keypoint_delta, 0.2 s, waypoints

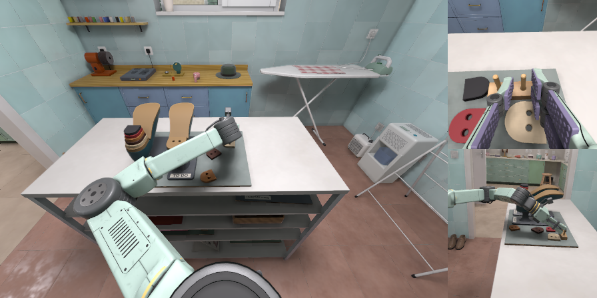R 19 416 605, 3 56 83, 100 0 -3, 25. Camera 1343, 0 66 75, 100 0 0

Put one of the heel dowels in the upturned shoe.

R500507510500500500500500500
